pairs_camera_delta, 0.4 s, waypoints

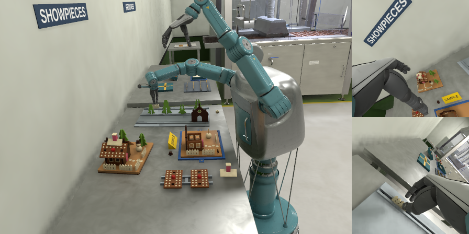R -149 -109 1933, 6 92 38, 12 -39 91, 14, tips 15 33 124, 21 61 125, 4 61 125. L 7 -337 1274, 0 93 38, 98 -7 18, 96, tips 15 12 123, 21 -106 124, 4 -106 125. Base. Camera 711, -6 -92 -39

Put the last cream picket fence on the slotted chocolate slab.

R: position x=+0 y=+26 z=+10 grip=+1 thumb thumb_x=+0 thumb_y=+0 thumb_z=+0 index index_x=+0 index_y=+0 index_z=+0 middle middle_x=+0 middle_y=+0 middle_z=+0 | base forward=+0 left=+0 turn_left=+0.0
